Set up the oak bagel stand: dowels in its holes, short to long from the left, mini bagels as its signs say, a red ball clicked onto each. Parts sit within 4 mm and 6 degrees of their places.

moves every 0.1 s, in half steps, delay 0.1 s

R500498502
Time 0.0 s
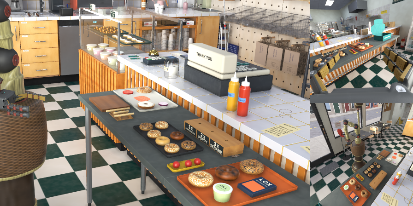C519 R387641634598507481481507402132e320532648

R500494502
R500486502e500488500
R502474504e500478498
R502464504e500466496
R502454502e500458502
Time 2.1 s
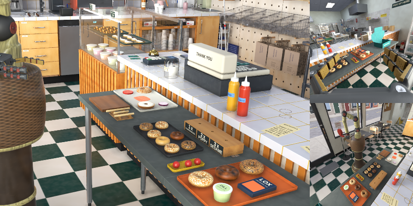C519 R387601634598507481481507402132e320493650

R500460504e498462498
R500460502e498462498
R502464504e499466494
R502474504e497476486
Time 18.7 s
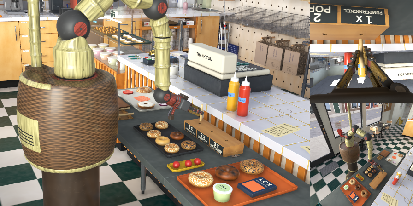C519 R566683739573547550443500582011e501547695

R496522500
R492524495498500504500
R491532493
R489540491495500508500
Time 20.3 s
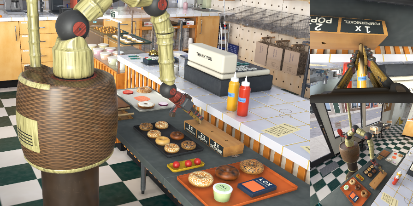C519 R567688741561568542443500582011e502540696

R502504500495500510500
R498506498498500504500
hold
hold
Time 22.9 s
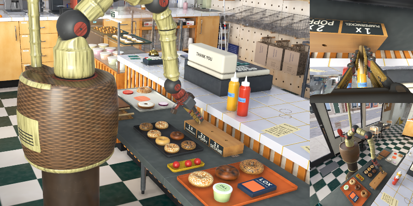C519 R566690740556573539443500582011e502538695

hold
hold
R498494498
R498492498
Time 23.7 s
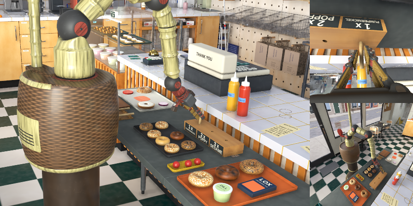C519 R567684741557573539443500582020e501534695

R500484500
hold
hold
R500496498500500500480
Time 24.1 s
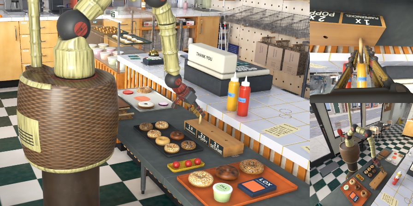C519 R567683741556573539443500582020e501532695

hold
hold
hold
hold
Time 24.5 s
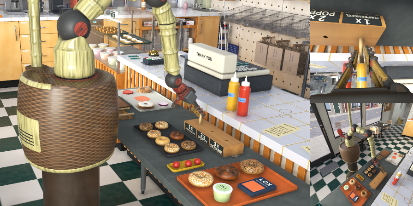C519 R567682741556573539443500582018e501532695

hold
hold
hold
R498500498
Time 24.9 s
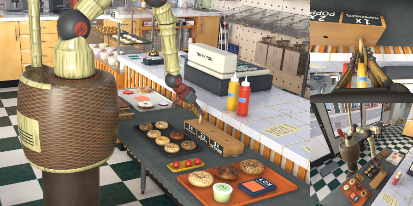C519 R567682741556573539443500582011e501532695

R496510498500500502500
R494524495
R494540495498500504500
R494550495
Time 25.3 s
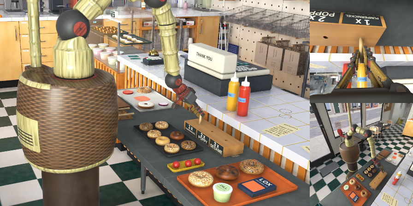C519 R567685741556573539443500582011e502535695

R494546495
R493542493
R493528493498500504500
hold
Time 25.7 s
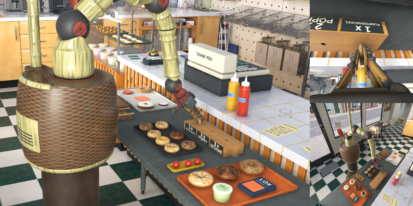C519 R567690741556573538443500582011e503539696

hold
R493510493
R494508495500500502510
R496506496500500502509
R498504498500500500515
R498502498
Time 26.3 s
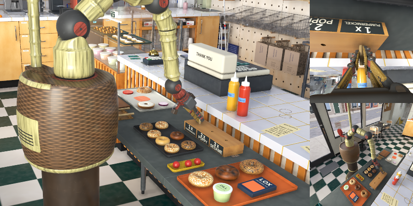C519 R567690741556573539443500582011e503539696

hold
hold
hold
hold
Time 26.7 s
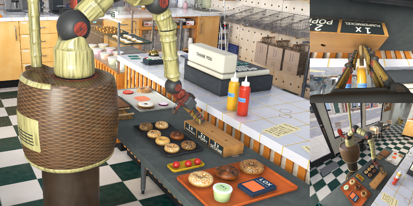C519 R567690741556573538443500582025e503539696

R494496495
R483480488
R464462481498500504500
R432450492493496513500
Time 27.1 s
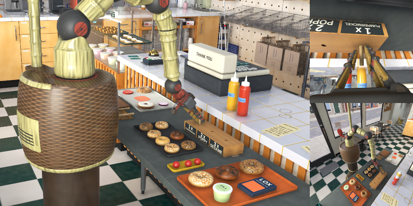C519 R565689740556574538443500582026e501535695

R405454509488494525500
R390470534483492533500
R391486548481492536500
R392494554479490536500
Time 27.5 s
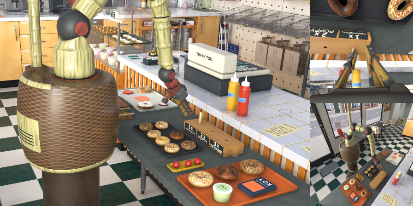C519 R547681743541585533440497580026e492522700

R392494554477490534500
R391494554475490532500
R391496552475492530500
R389498552473494528500
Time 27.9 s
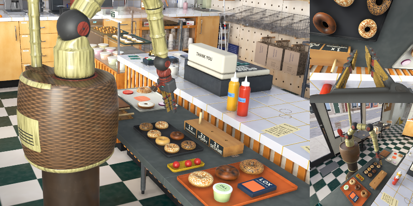C519 R528681753521595522437496577026e486518707

R389500552473498528500
R391502554473506530500
R391506552475512532500
R393508552477516534500
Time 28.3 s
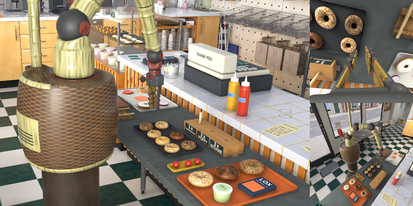C519 R506682763502600504437498578026e476520718

R393510550477518534500
R395510550479518534500
R397508549479518534500
R410506542483516533500
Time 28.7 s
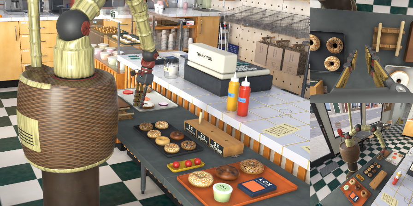C519 R482685775476596486448499586026e469533731

R429504532485512527500
R450502521490508519500
R467500513495506514500
R484498504
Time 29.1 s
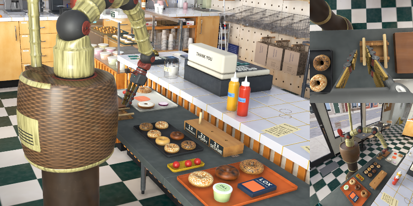C519 R469686782461590480454501589026e468541735

R494498499
hold
hold
R500522498
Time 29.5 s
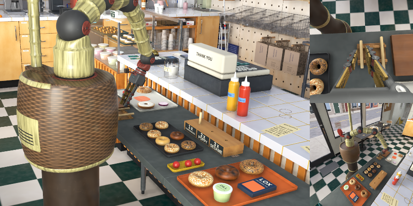C519 R467687783458589480456500590026e468543735

R500546496
R499560494498500502500
R500550498500500500474
R500540498
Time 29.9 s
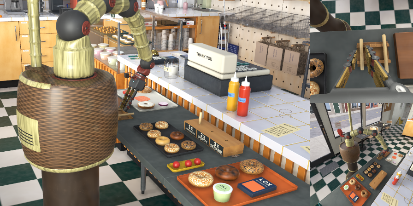C519 R467696783458588479456500590026e468554737

R498530496
R499516494
hold
hold
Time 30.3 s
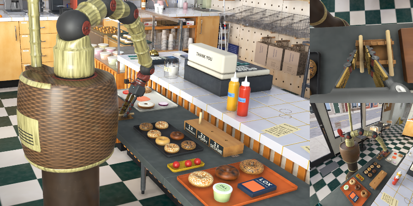C519 R467702782458588479456500590020e468557737

hold
hold
hold
R500470498
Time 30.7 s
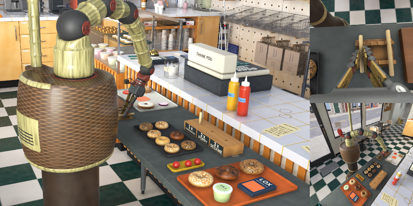C519 R467702782458588479456500590011e468557737

R505444494
R526422480507496491500
R548426458510492481500
R574444443515486473500e508412463
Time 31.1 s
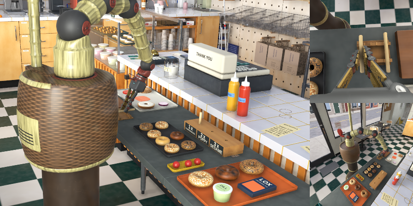C519 R469694781460590480455500589011e469547735

R587468432517484469500e512434457
R593484428519482468500
R595486432519482468500
R593488432519484470500
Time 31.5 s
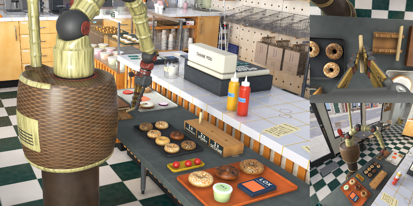C519 R486686769480598489446498584011e471529726

R591486432521486470500
R591484430523492472500
R591484428525500474500
R593484428524506476500
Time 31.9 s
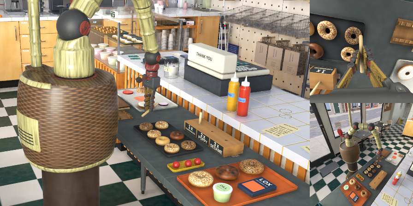C519 R506683754503600506438497579011e478518711

R593486430525510474500
R593486432525514474500
R593486430523514472500
R597484427521514470500
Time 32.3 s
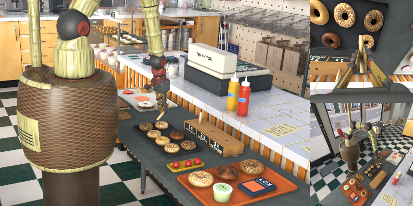C519 R525680741521595522443494582011e486515699

R597484425519514468500
R597482427519514466500
R595484427519514466500
R593484428517514463500
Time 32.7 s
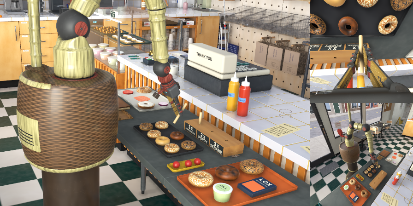C519 R544677727543585532450493586011e493518687

R593486430516514461500
R594488440514512459500
R593494454512510459500
R587500476512508461500
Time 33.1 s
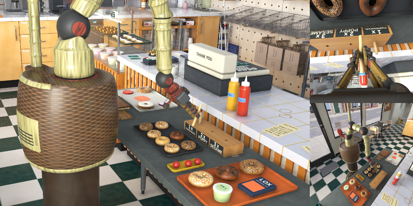C519 R563675714565567536455496589011e501527679

R575506495511506465500
R554508507508502475500
R533506509506500482500
R514502505
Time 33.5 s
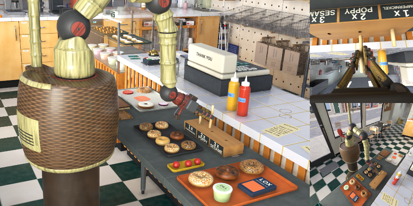C519 R577676714578549538457499590011e505540678

hold
R498496498
hold
hold
